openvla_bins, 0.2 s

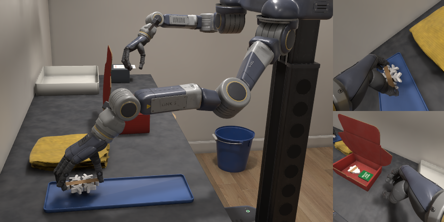R -133 -190 1736, 11 99 -8, -95 8 -31, 28, tips 15 25 124, 21 69 126, 4 68 125, -12 69 122, -27 71 109. L -224 181 1065, -3 94 33, 96 -7 27, 82, tips 15 3 125, 21 -95 127, 4 -93 125, -13 -92 121, -28 -103 103. Base. Camera 1355, 3 -94 -33

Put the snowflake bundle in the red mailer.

128 128 128 128 128 128 76 128 128 128 128 128 128 128 128 128 128 128 128 128 128 128 128 116 124 128 128 128 178 128 128 128 128 128 128 128 128 128 128 128 128 128 128 128 128 128 128
